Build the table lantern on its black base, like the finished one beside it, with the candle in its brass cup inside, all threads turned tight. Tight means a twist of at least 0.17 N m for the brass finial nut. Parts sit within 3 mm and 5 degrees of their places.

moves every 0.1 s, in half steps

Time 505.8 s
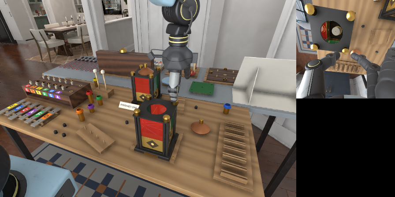C532 R523575380500600500530500595032t500471676i530622659m500526678r470625657e437441335

hold
hold
hold
R498516498
R498530498
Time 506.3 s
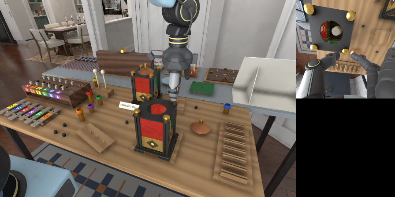C532 R523576380500600500530500595032t500471676i530622659m500526678r470625657e438441336

R498536500
R500530500
R500518500
hold
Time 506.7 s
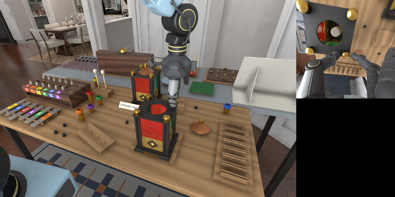C532 R522581379500600500530500595032t500471676i530622659m500526678r470625657e439443338

hold
Rt500502500i500502498m500499500
Rt500505500m500495500
Rt500509500m500492500
Rt500511500m500490500
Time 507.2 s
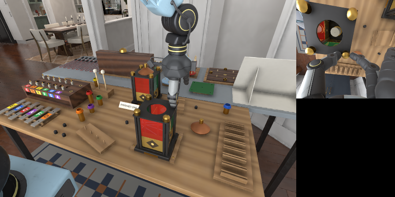C532 R522581380500600500530500595022t500476676i530621660m500522678r470625657e439443338

Rt500503499m500496499r500499501
Rt500511495i500500499m500481492r500496503
Rt500520490i500497503m500467483r500493506
Rt500525488i500494505m500462479r500493506
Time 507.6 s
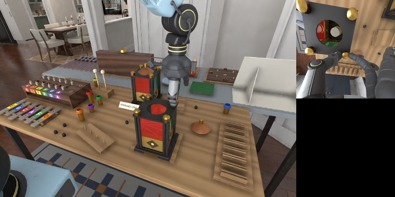C532 R522581380500600500530500595018t500478675i530618663m500520677r470621660e440443339

Rt500524489i500493505m500463480r500492506
Rt500525489i500493505m500461480r500492506
Ri500494504m500461479r500492506
Ri500493504r500492505
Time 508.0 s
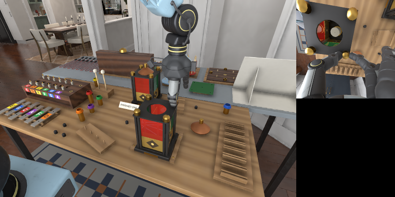C532 R522581380500600500530500595017t500479675i530610669m500520677r470611668e440443339

Ri500493504r500492505
Ri500493504
R500502500500510500500i500493504r500494503
R500500500500530500500e487502510
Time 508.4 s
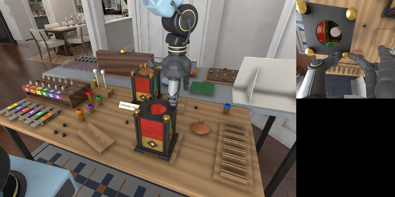C532 R522581380500600500532500595017t500479675i530602673m500520677r470603672e439443339

R500500500500546500500i500496502r500495502
R500500500502552500500r500495502
R500500500502552500500i500498501r500495502
R502500500500552500500
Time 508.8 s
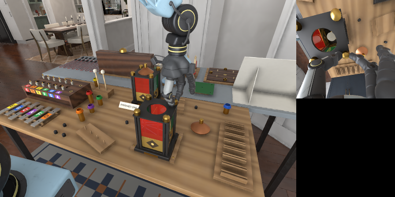C532 R522581380500600500564500577017t500479675i530598675m500520677r470596675e437444342

R502500500500554500500
R502500498500554500500
R502500498500542500500
R502500498500522500500
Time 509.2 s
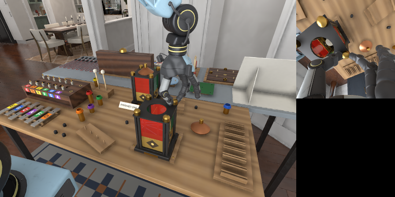C532 R522581380500600500585500553017t500479675i530597676m500520677r470595676e435445345

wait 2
Rt500519492i500499500m500470486
Rt500507498m500489497
Rt500499500i500501500m500500501
Ri500501500m500501500
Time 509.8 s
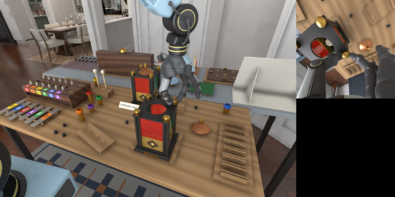C532 R522581379500600500585500552020t500477675i530597676m500521678r470595676e435445345

Rt500500499
R498502502t500500499m500500499
Rt500498499m500502499
Rt500497500m500503499
Rt500497500
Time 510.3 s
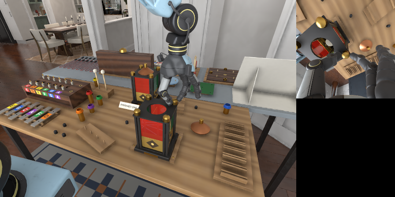C532 R522581380500600500585500552025t500475675i530598676m500524677r470595676e435445345

Ri500510494m500502500r500511494
Rt500498501i500515491r500517491
Ri500516490m500501501r500517490
Ri500515489r500515490
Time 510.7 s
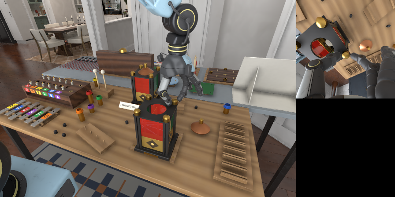C532 R522581380500600500585500552030t500472675i530611668m500526678r470610668e435445345

Ri500512490r500513490
Rt500499500i500509493r500510492
R500500498i500505496e494500501
R500494498i500502498
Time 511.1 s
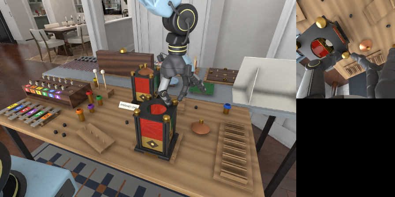C532 R522581380500600500585500552031t500471676i530625657m500526678r470623658e434445345

R499466496500506500500
R496440486500516500500i500503497r500501499
R481438452500546500500
R464456418500574502500
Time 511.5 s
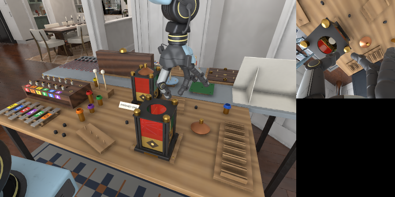C532 R521571376500600500592500540031t500471676i530621660m500526678r470624657e430441339

R457484399500592502500e451468440
R459506399498594502500i500504496
R467532422498576502500
R479544450498552500500
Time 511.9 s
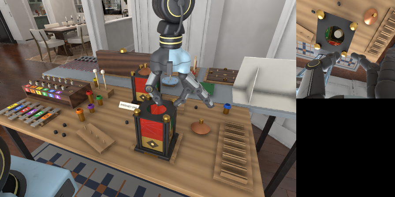C532 R513571357500600501598500481031t500471676i530622659m500526678r470625657e422436329

R490536475498526500500
R497518492498510500500
hold
hold
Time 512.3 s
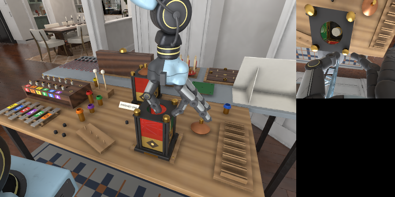C532 R512575354500600501595500470031t500471676i530622659m500526678r470625657e422437332

hold
R500516500
R498530498
R498536498
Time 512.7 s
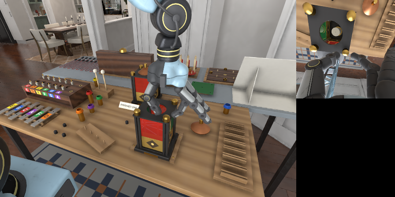C532 R512577354500600501595500470031t500471676i530622659m500526678r470625657e423438333

R500530500
R500518500
hold
hold
hold
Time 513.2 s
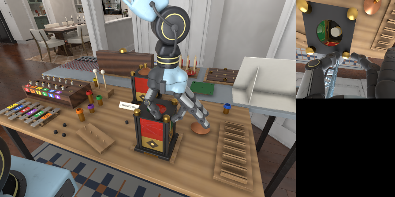C532 R512581354500600501595500470031t500471675i530622659m500526678r470625657e424439336

Rt500503500i500503497m500496500
Rt500506500m500493500
Rt500509500i500503497m500490500
Rt500510500m500495500
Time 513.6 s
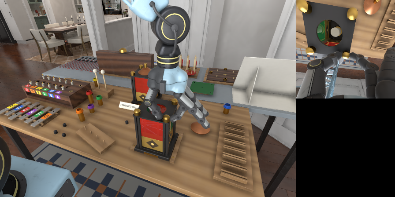C532 R512581354500600501595501470021t500477676i530621660m500521679r470625657e424439336

Rt500503498i500502498m500491496r500498502
Rt500512494i500499500m500476488r500495505
Rt500521489i500496503m500462479r500493506
Rt500523489i500494504m500461479r500492506
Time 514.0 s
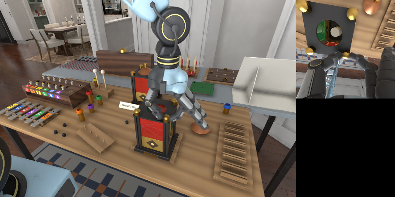C532 R512581354499600501595501470018t500478674i530614666m500519677r470619662e425439336

Rt500524490i500495503m500461479r500492506
Ri500497502r500492506
Rr500492505
Ri500502499r500492505
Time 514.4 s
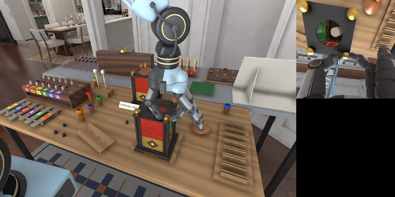C532 R512581354499600501595501470017t500479674i530606672m500519677r470609669e425439336

Rr500492505
R500502500500504498500r500492505
R500500500500520498500i500501499r500492504
R500500500500538500500
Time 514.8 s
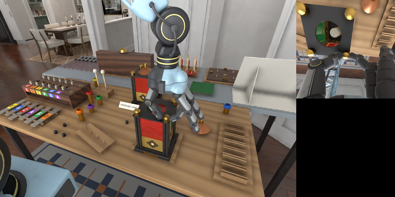C532 R512581354500600501592500462017t500479674i530607671m500519677r470599675e424440337

R500500500498550500500
R500500500498552500500i500497502r500496501e476514532
R500500500500552500500
R500500500500552500500
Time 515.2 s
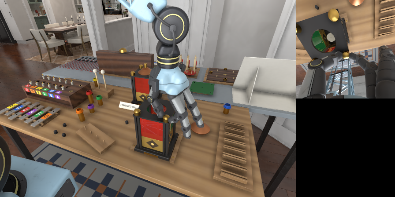C532 R512581354499600501574501432017t500479674i530605672m500519677r470594676e421442343

R500500498500552500500
R500500500498548500500i500501499
R500500498500532500500
Ri500500499
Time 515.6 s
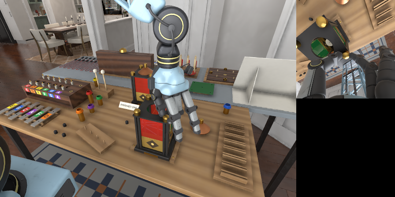C532 R512581354500600500553500415017t500478675i530605672m500519678r470594676e418445348

R500500498500504500500i500497501
Ri500495503
Rt500524489i500493503
Rt500512495i500498501m500479491
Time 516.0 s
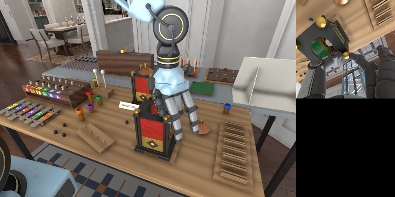C532 R512581354500600500553500415018t500478675i530598675m500519678r470594676e418445348

Rt500499500i500503498m500499500
Rm500501500
hold
Rt500500499i500502499
Rt500499500i500502499m500501500r500502499
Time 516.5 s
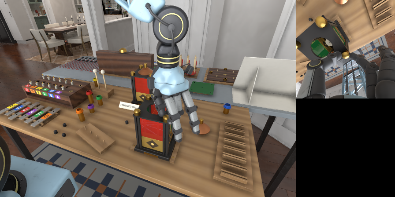C532 R512581354500600500552500415022t500476675i530603672m500522678r470594676e418445348

Rt500496500i500503498m500504500r500504498
Rm500505499
Ri500503498m500503500r500504498
Ri500511493r500513494
